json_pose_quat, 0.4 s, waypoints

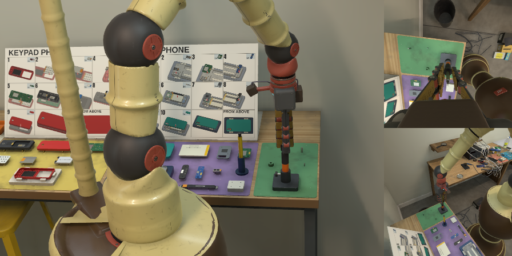R 512 146 131, 1 0 -100, -51 -86 0, 20. Camera -351 -1052 1021, 39 78 -49, 87 -49 -10
{"arm": {"position": [0.512, 0.146, 0.131], "rotation": [0.000, 0.964, -0.265, 0.005], "gripper": 0.020}}

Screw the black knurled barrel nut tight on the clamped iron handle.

{"arm": {"position": [0.509, 0.146, 0.131], "rotation": [0.000, 0.756, -0.654, 0.001], "gripper": 0.000}}
